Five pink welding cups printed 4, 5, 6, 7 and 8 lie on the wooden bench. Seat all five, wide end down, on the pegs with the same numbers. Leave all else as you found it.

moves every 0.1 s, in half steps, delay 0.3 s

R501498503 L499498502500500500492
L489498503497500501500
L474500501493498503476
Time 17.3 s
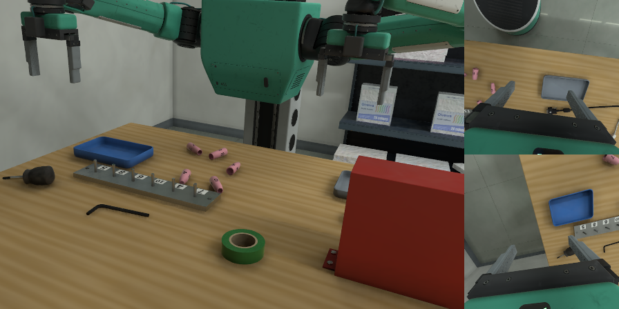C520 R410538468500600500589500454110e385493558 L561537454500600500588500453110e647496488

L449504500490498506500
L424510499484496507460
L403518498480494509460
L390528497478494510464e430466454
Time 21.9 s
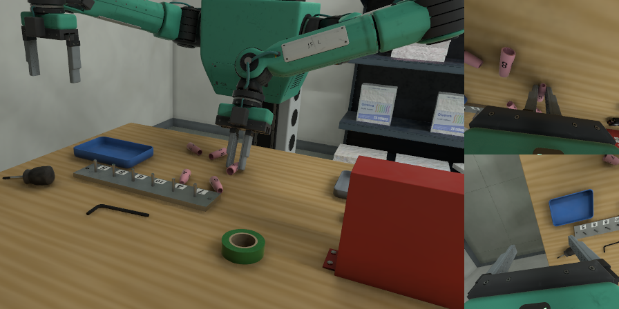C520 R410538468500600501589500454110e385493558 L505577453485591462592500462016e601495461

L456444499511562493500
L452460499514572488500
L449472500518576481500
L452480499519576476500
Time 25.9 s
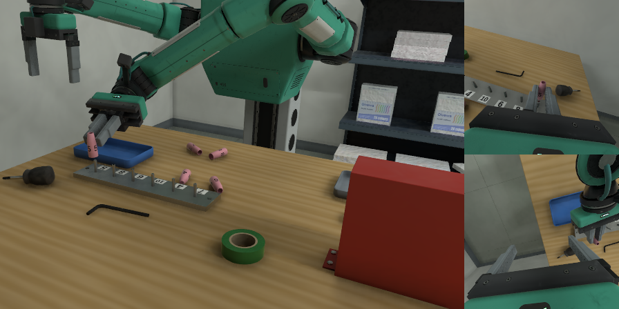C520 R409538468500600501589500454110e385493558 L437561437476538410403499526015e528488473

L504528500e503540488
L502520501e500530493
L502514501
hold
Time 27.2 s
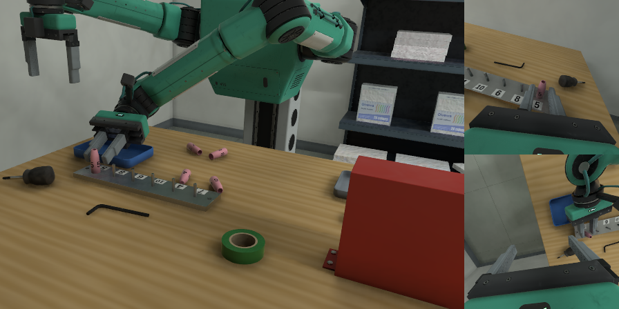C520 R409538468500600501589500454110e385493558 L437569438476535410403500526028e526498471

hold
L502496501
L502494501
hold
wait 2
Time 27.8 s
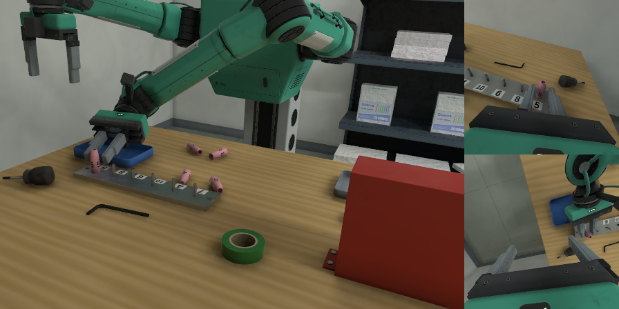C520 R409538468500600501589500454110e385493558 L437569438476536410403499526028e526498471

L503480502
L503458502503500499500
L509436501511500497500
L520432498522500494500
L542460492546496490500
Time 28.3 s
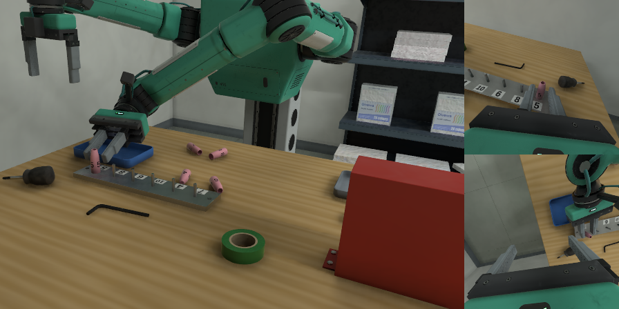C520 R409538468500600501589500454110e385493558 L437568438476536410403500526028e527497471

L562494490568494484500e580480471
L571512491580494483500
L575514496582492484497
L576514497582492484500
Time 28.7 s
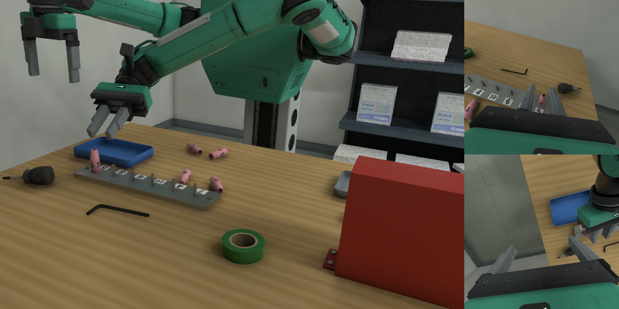C520 R409538468500600500589500454110e385493558 L441556437479552417403500525028e536488469

L575512498584492485500
L574510500583490486500
L576512501582490488500e519556483
L578514498573490490500e517554487
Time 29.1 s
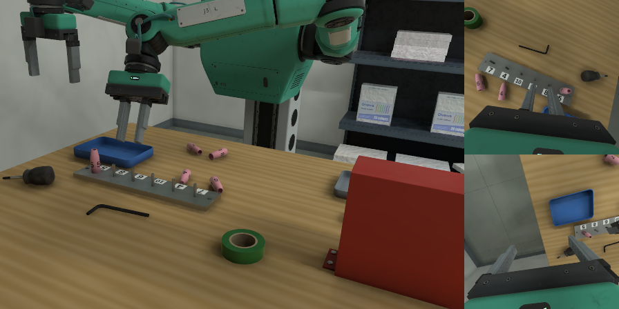C520 R409538468500600500589500454110e385493558 L454559436490587452402500520025e552490462

L576516494562490493500e516556489
L561520492537494496500e517540491
L538524495513496498500
L517514499501498498500
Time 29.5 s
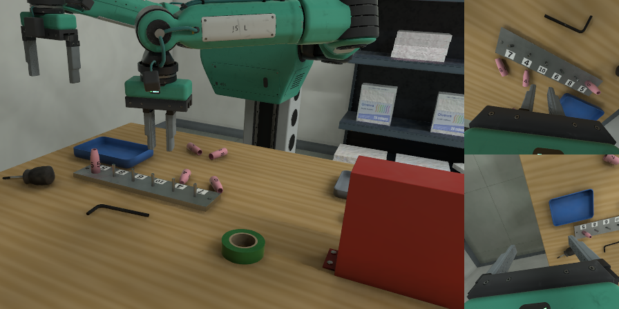C520 R409538468500600500589500454110e385493558 L469561435501600507401500514025e559500458

L506506501
hold
hold
L501514503
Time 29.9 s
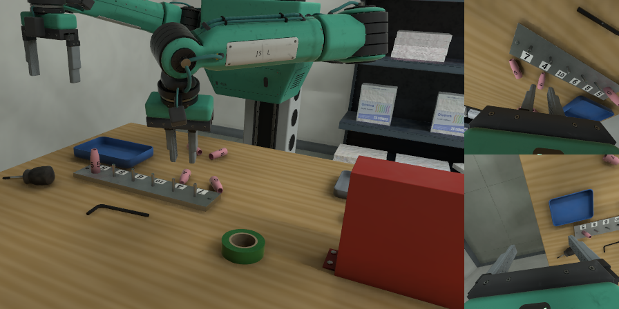C520 R410537468500600501589500454110e385493558 L480565433502595530400500509025e563506457

L500532504
L500544504
L500544504
L502532504
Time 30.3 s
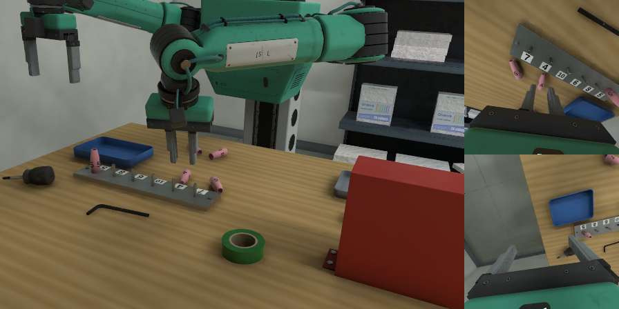C520 R409538468500600501589500454110e385493558 L480567433503596529400500509025e563506457

L502520504
L502508501498500499500
L501502503
hold
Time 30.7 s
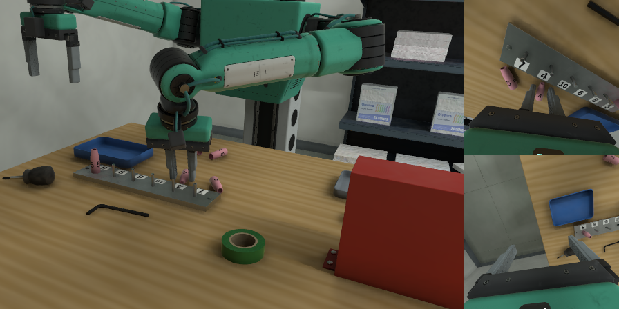C520 R409538468500600501589500454110e385493558 L480575434503595530400500509025e563511456

L502498501
L502498501500500500475
hold
hold
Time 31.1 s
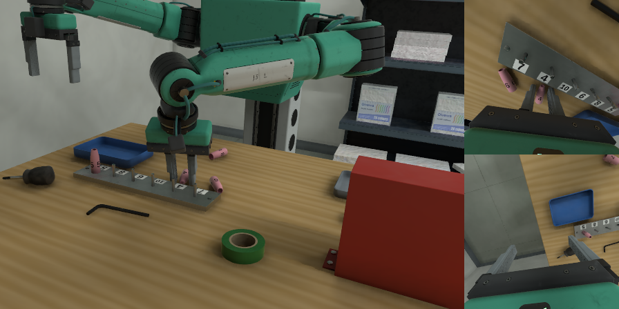C520 R409538468500600501589500454110e385493558 L480577434503596529400501509025e563512456

hold
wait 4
L501500503
hold
hold
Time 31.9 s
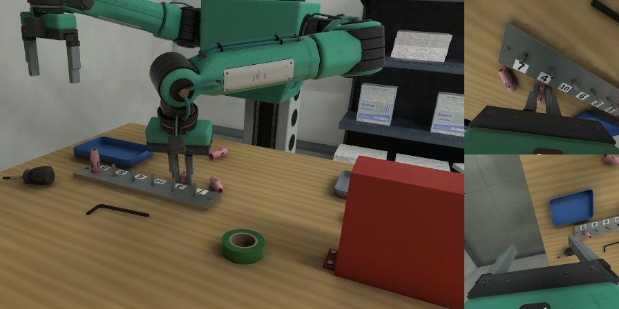C520 R409538468500600501589500454110e385493558 L480577434503596529400501509016e563512456

L501482503e496490502
L500460500499502502500e498476503
L500432496489504503500e505460503
L501418491477506503500e511450504
L500428481453506505500e525440505
L499456474432508508500e538442506
L497476470421508511500e540448507
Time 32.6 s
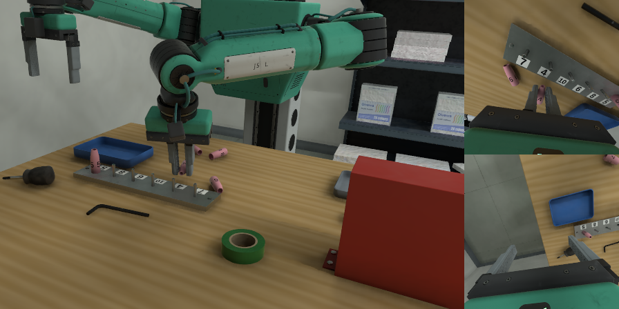C520 R409538468500600501589500454110e385493558 L480572433503596528401500510016e564507457

L497486470419508515500e535460507
L496490472419510515500e524470507
L496488472417510514500
L495486474419508515500
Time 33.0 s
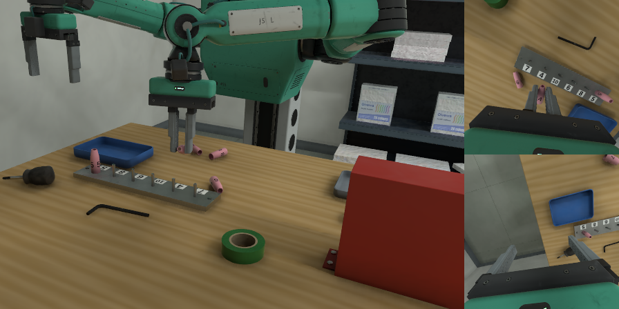C520 R409537468500600501589500454110e385493558 L479559428497598483401500516016e572494458

L493488477420508517500
L495490481424508518500
L497494486432504516500
L498504492452502511500
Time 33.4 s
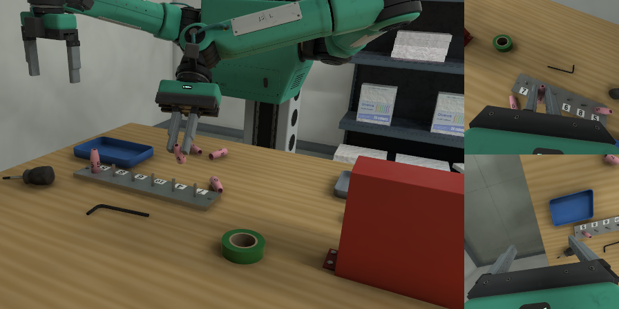C520 R409538468500600501589500454110e385493558 L478558423486577438402500522016e576489459

L498514496470500508500
L499510497486500503500
hold
hold
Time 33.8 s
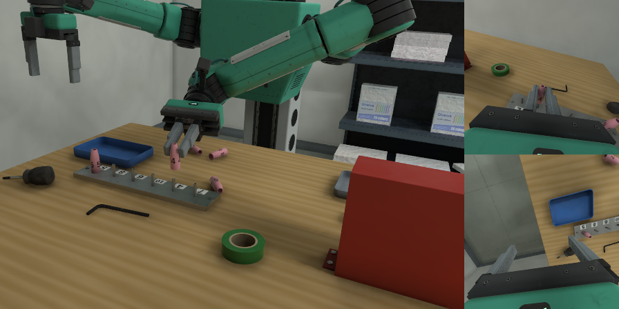C520 R410538468500600501589500454110e385493558 L477557419475533409403500526016e572495458

hold
L503510499499500502500
L501524498
L501532498
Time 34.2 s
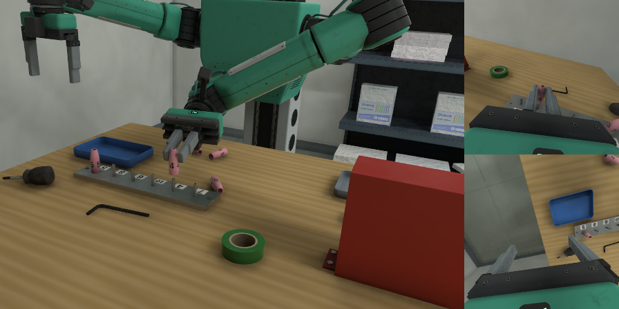C520 R409538468500600501589500454110e385493558 L477559419475527407403500526016e570498457

L500532500
L501524503
L501518503
L502508501
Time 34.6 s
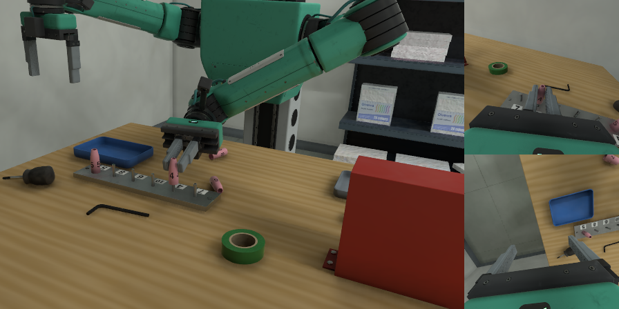C520 R409538468500600501589500454110e385493558 L477564418475526407403499526016e570501457

L502502501
hold
hold
L502500501500500500512
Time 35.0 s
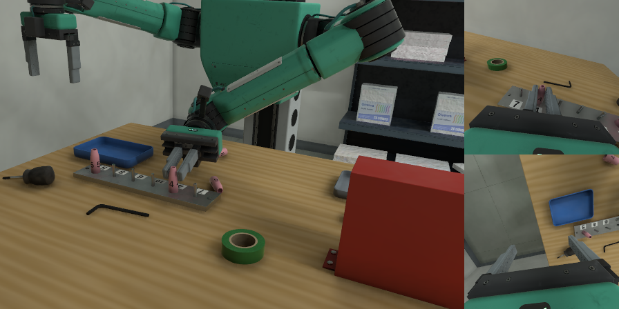C520 R409538468500600501589500454110e385493558 L477567418475526407403499526016e569503457

hold
hold
hold
hold
hold
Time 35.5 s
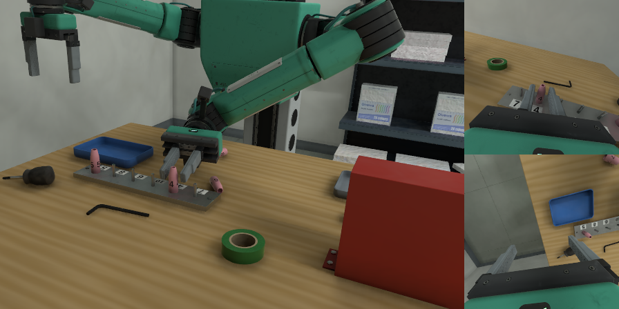C520 R409538468500600501589500454110e385493558 L477568418475526407403499526028e569504457

L502482501e499486502
L502464501503500499500
L503442502505500499500
L508434502514498497500
L517456503537494492500
L526490506562488486500
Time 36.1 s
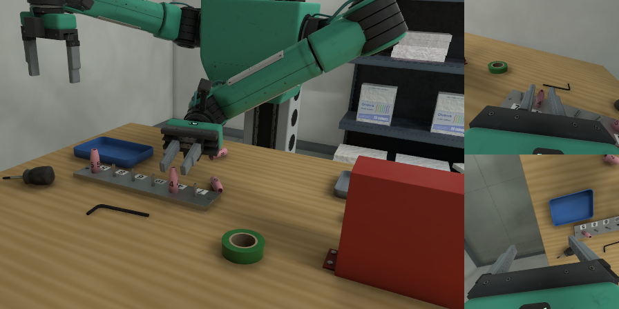C520 R409538468500600501589500454110e385493558 L477563418475527407403499526028e569501457

L532508510571484486500e521468508
L532512512574480488500
L532512517575476491500
L533510519576474494497
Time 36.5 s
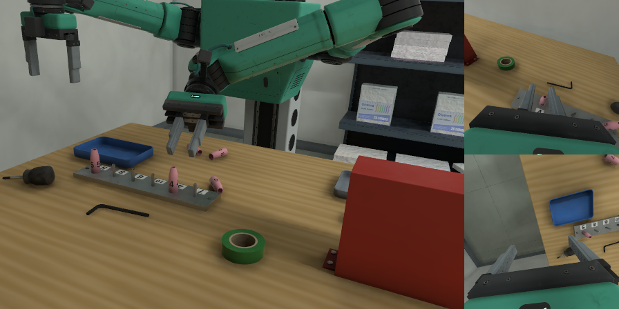C520 R409538468500600501589500454110e385493558 L481557419483556419402500520028e576492458

L532510521574476497500
L529510522574476500500
L529510522574476505500
L526510523572474508500
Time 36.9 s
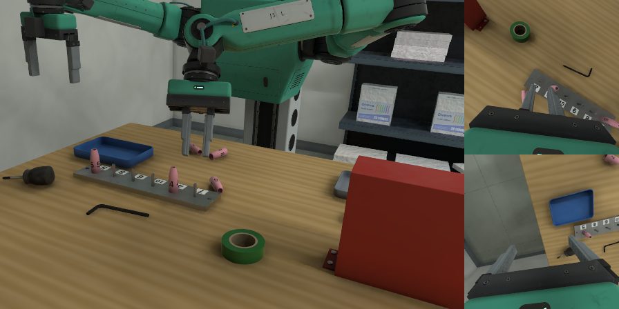C520 R409538468500600501589500454110e385493558 L487559421499591458400500503025e579490459

L525510520564474510500e501548491
L526512515555474509500e508544495
L522518511533478508500e508530495
L518524506514486504500
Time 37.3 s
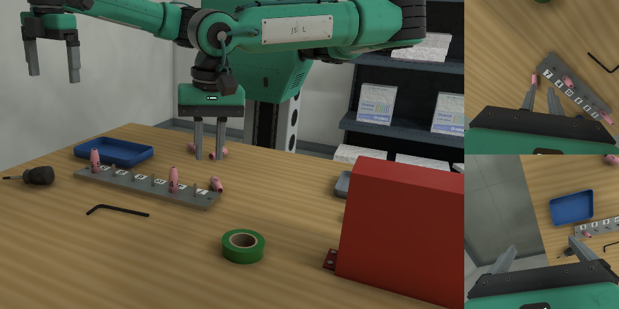C520 R409538468500600501589500454110e385493558 L493561425498600508401500485025e580498457

L510516503
L503506502500498500500
hold
hold
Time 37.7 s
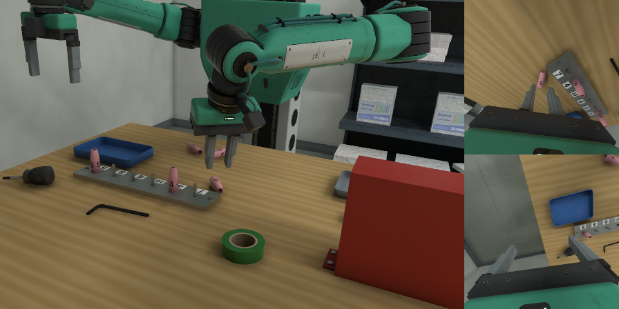C520 R410538468500600501589500454110e385493558 L497565427492595529404500472025e583505456

L502514501
L499532502
L499544502
L499542502498500499500
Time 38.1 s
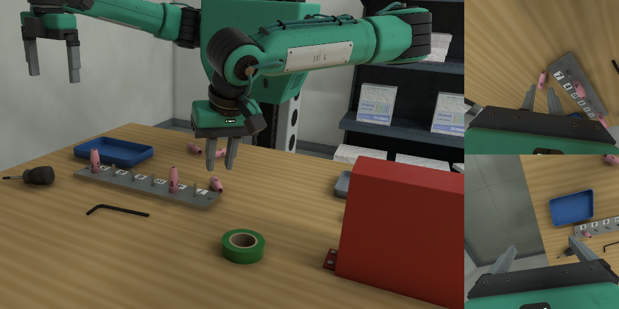C520 R409538468500600501589500454110e385493558 L497566427491596528404500471025e583505456

L501532503
L501520503
L502510501
hold
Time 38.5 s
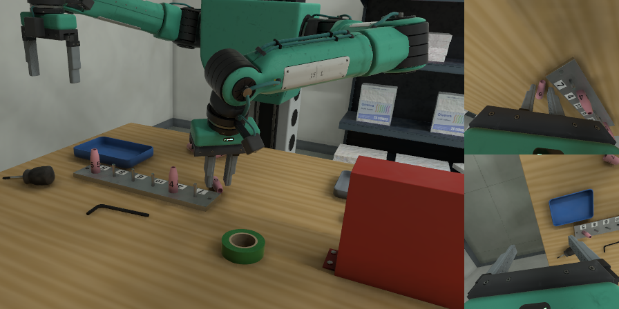C520 R410538468500600501589500454110e385493558 L496575427492596528404500471025e583509456

hold
L501500503500500500475
hold
hold
hold
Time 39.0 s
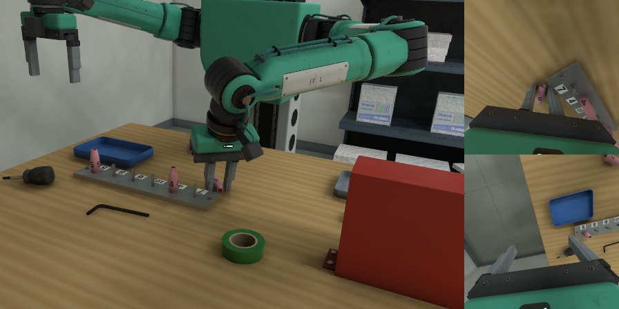C520 R410538468500600501589500454110e385493558 L497577427492596528404500472025e583511456

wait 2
L502482501e493488500
L499464502
L489438503496508500500
L478426506488516497500
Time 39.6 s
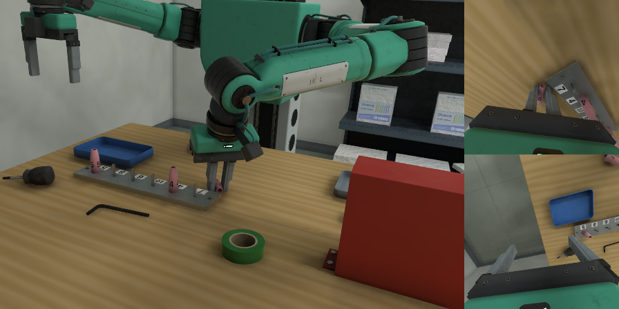C520 R409538468500600501589500454110e385493558 L496577427492596528404500472016e583511456

L461430503467526492500
L450450503446534489500e457440509
L444470499432536492500e459440510
L446482496429534497500e468450511
